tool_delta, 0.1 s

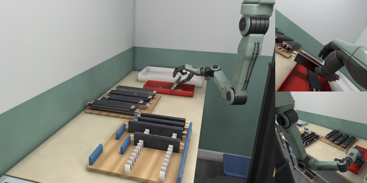R 301 516 1791, -69 70 20, -67 -72 20, 43, tips 19 24 148, 31 87 150, 8 87 150, -13 49 80. Base. Camera 1443, 1 33 94, 100 -2 0

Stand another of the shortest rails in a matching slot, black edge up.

R500507507524500500499t500501500i500500500m500500500r500500500 B500500500
